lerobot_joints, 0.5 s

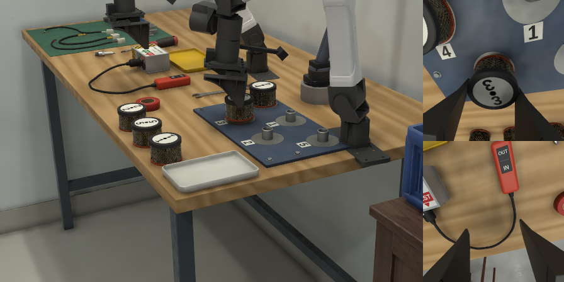R joints 0 24 73 81 89 -2, 400 -296 127, 1 2 -100, -4 100 2, 75. L joints 47 7 109 57 93 29, 249 80 63, 12 -5 -99, 30 95 -1, 69. Camera 787 1589 626, -27 -88 -39, -95 31 -3
{"right_j1.pos": 0.3, "right_j2.pos": 24.5, "right_j3.pos": 73.3, "right_j4.pos": 81.4, "right_j5.pos": 88.9, "right_j6.pos": -1.7, "right_grip.pos": 100, "left_j1.pos": 46.9, "left_j2.pos": 7.2, "left_j3.pos": 109.3, "left_j4.pos": 56.7, "left_j5.pos": 93.0, "left_j6.pos": 29.0, "left_grip.pos": 92}

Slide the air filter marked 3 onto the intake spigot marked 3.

{"right_j1.pos": 0.3, "right_j2.pos": 24.5, "right_j3.pos": 73.3, "right_j4.pos": 81.4, "right_j5.pos": 88.9, "right_j6.pos": -1.7, "right_grip.pos": 100, "left_j1.pos": 46.9, "left_j2.pos": 7.4, "left_j3.pos": 110.6, "left_j4.pos": 55.1, "left_j5.pos": 93.0, "left_j6.pos": 29.1, "left_grip.pos": 86}
